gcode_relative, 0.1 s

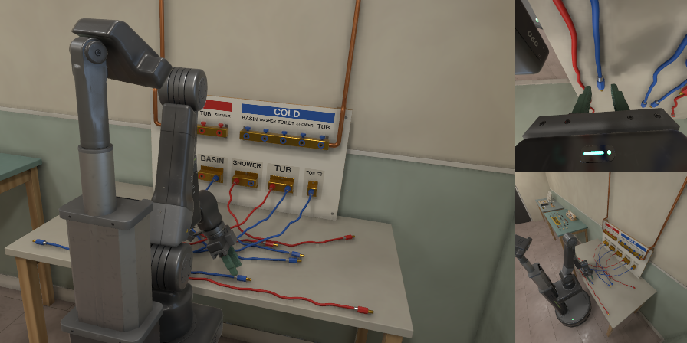R 295 -121 845, 3 -50 -87, 100 7 0, 36. Base. Camera -701 -380 1531, 92 19 -34, 23 -97 6

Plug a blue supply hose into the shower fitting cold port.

G91 G1 X0.5 Y-0.2 Z-0.4 A1.0 B0.2 C0.0 S36.0
